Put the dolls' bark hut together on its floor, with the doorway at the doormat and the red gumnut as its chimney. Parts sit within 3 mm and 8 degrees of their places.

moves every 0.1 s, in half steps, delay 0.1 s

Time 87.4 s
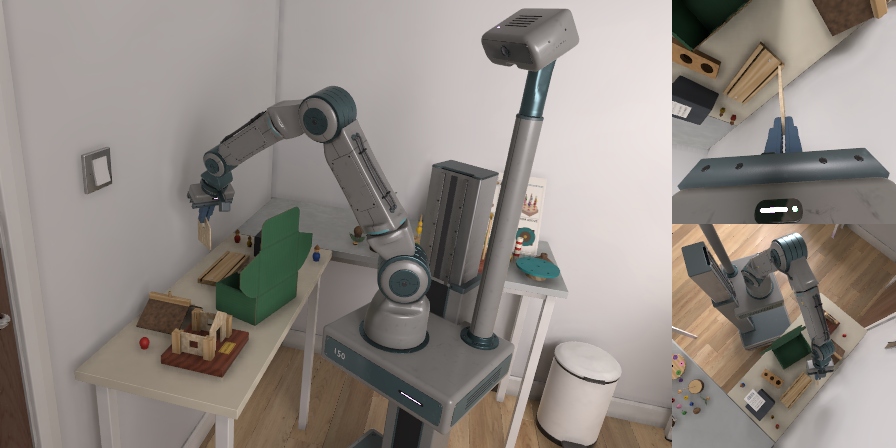C521 R424637582469587538423501436003e504546514

R501454423500430500500
R502460421498430499500
R502470419498430499500
R503478417498430499500
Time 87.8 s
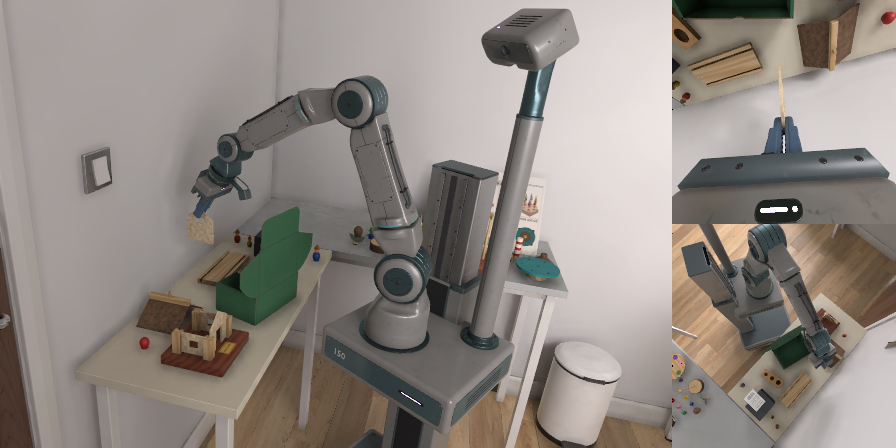C521 R424629566455587519462500407003e520539518

R505488412498430499500
R506496410498430499500
R508508411500428500500
R507518413499428502500
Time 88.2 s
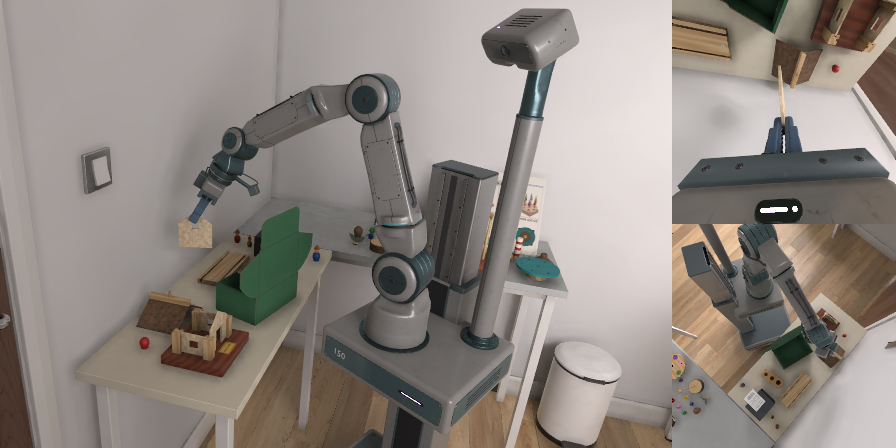C521 R425627548452588495511500401003e526537520

R509530414497430501500
R511538417498430499500e479512530
R512546420500430500500
R513550423499430502500
